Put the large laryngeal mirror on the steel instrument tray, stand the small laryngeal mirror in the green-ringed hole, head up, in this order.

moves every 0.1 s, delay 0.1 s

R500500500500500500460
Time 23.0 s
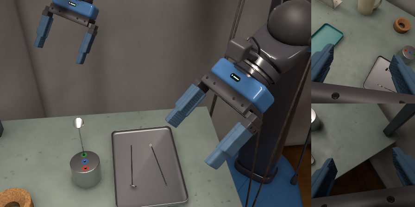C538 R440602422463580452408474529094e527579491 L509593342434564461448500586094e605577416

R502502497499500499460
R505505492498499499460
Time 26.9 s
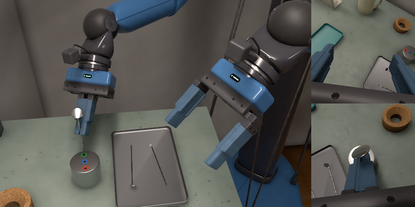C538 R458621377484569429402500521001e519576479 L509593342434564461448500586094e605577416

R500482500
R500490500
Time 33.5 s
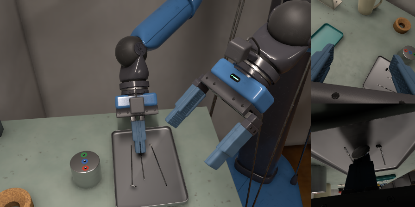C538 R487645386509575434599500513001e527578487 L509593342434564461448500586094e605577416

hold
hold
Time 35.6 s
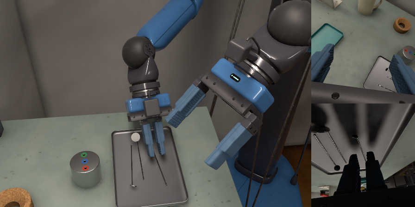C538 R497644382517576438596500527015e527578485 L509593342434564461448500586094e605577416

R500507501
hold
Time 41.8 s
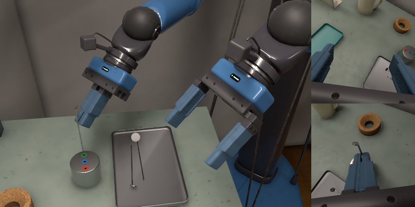C538 R459615377449564443426500567001e526577481 L509593342434564461448500586094e605577416

hold
R500501500
R500504501
R500505501
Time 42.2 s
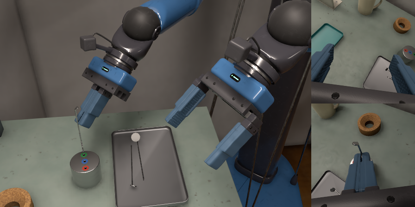C538 R459615377449564443426500568001e526577481 L509593342434564461448500586094e605577416

R500505501501500501500
R500505501
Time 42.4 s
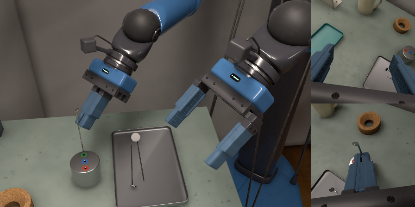C538 R459616377449564443426500568001e526578481 L509593342434564461448500586094e605577416

R500505500
R500505500
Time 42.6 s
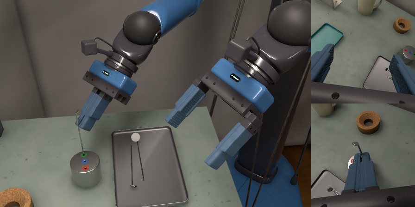C538 R459617377448564444426499567001e526578481 L509593342434564461448500586094e605577416

R500505500
R500505500
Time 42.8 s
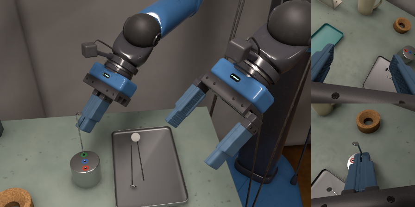C538 R459619377448565444426499567001e526577481 L509593342434564461448500586094e605577416

R500505500
R501505500
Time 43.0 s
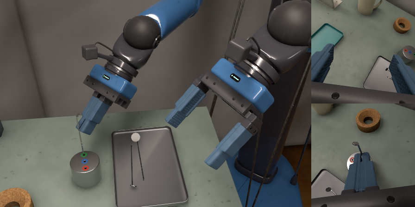C538 R459620377448565444426499568001e526577481 L509593342434564461448500586094e605577416

R500505500
R500505500
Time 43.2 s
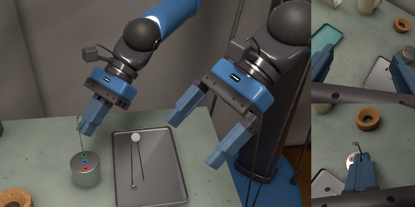C538 R459621377448565444426499568001e526577481 L509593342434564461448500586094e605577416

R500505501
R500505501
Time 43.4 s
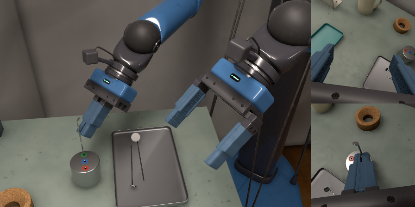C538 R459622377448564444426499568001e526577481 L509593342434564461448500586094e605577416

R500505500
R500505500
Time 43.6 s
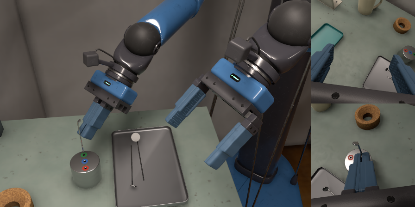C538 R459624377448565444426499567001e526577481 L509593342434564461448500586094e605577416

R500505500
R500505500
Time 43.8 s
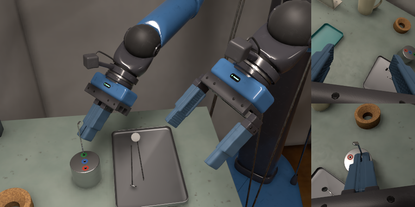C538 R459625377448564444426499567001e526577480 L509593342434564461448500586094e605577416

R500505500
R500505500
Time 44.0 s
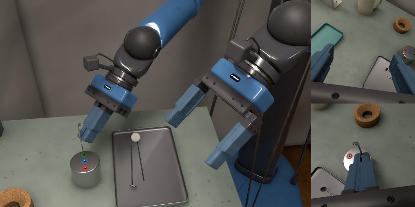C538 R459626377448565444426499568001e526577480 L509593342434564461448500586094e605577416

R500505500
R501503500
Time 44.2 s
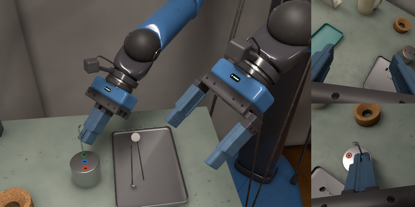C538 R459627377448565444426499568001e526577480 L509593342434564461448500586094e605577416

hold
R500500501
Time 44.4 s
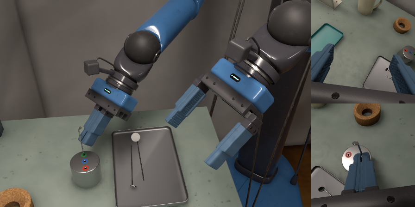C538 R459628377448565444426499568001e525577480 L509593342434564461448500586094e605577416

hold
R500500500
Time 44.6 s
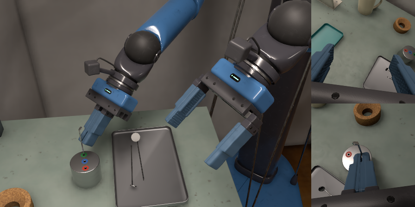C538 R459628377448565444426499568001e526577480 L509593342434564461448500586094e605577416

R500500500500500500519
hold
hold
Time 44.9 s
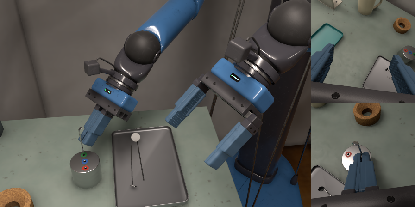C538 R459628377448565444426499568001e526577480 L509593342434564461448500586094e605577416

hold
hold
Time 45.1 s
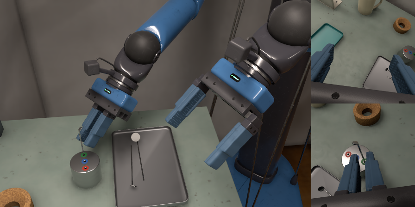C538 R459628377448565444426499568020e526577480 L509593342434564461448500586094e605577416

hold
R503498503500500500540
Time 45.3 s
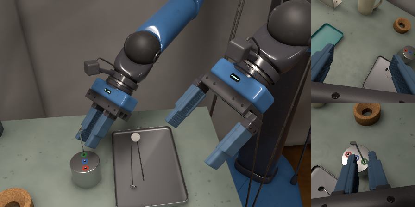C538 R459628377448565444426499568020e526577480 L509593342434564461448500586094e605577416

R507497507500500500540
R513493514500500500540
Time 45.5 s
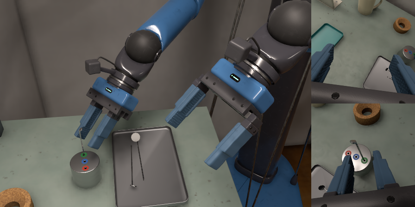C538 R460628378448565444426499568041e526577481 L509593342434564461448500586094e605577416

R519487521500500499540
R522480524500500499534
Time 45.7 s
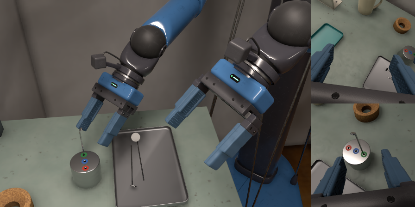C538 R463626382448565444426499568060e528578484 L509593342434564461448500586094e605577416

R523474525501500499500
R522472524
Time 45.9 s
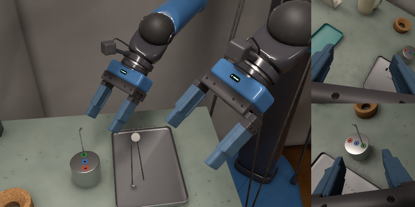C538 R468621387449565444426500568070e531579491 L509593342434564461448500586094e605577416

R520472521
R515477517501500499500
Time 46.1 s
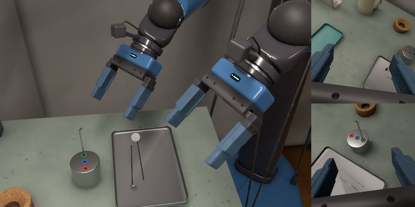C538 R473614393449566445426500568094e534579497 L509593342434564461448500586094e605577416

R511484512
R507491507
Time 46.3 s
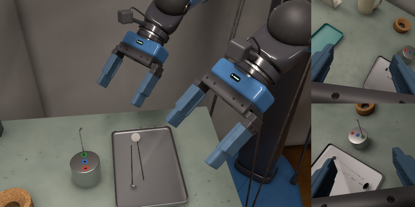C538 R476610396450567445426500567094e536579501 L509593342434564461448500586094e605577416

hold
R500499500
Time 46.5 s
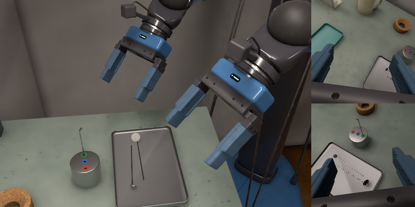C538 R478608397450567445426500567094e536578503 L509593342434564461448500586094e605577416

hold
hold
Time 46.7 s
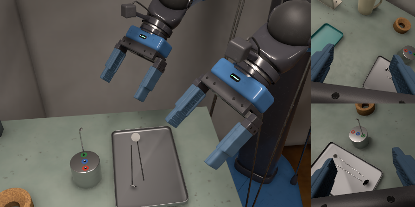C538 R477608397450567445426500567094e536578503 L509593342434564461448500586094e605577416

hold
hold
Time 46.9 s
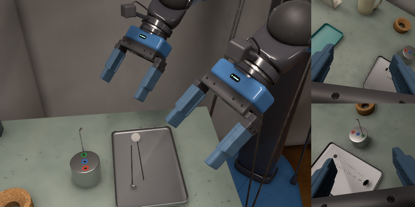C538 R477608397450567445426500567094e536578503 L509593342434564461448500586094e605577416

hold
hold
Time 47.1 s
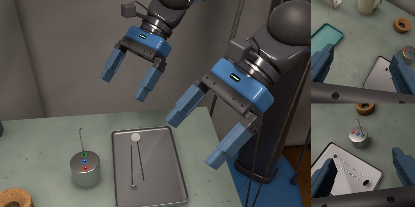C538 R477608397450567445426500567094e536578503 L509593342434564461448500586094e605577416

hold
hold
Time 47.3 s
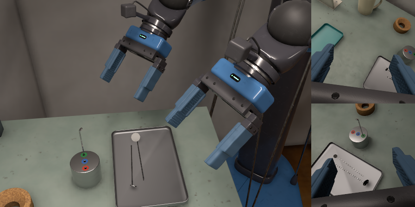C538 R477608397450567445426500567094e536578503 L509593342434564461448500586094e605577416

done
